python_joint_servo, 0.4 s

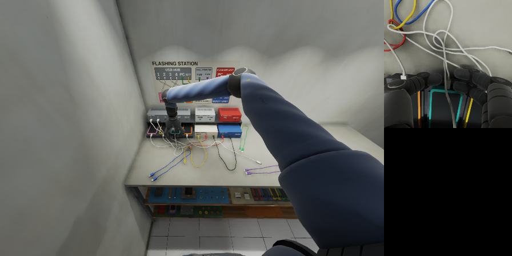R joints 94 11 -115 72 -68 10 70, 889 8 40, 0 0 -100, 12 99 0, 23, tips 0 -23 158, 15 22 160, -15 22 160. Torso joints 749. Base. Camera 143 -16 754, 75 -11 -65, -15 -99 0
arm.servo_j([1.632, 0.184, -2.005, 1.258, -1.179, 0.179, 1.213])
arm.gripper.move(0.023)
arm.move_thumb(0.000, -0.023, 0.158)
arm.move_index(0.015, 0.022, 0.160)
arm.move_middle(-0.015, 0.022, 0.160)
torso.move(0.749)
base.move(0.000, 0.000, 0.000)

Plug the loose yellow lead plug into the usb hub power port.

arm.servo_j([1.657, 0.202, -1.984, 1.310, -1.203, 0.175, 1.241])
arm.gripper.move(0.022)
arm.move_thumb(0.000, -0.023, 0.159)
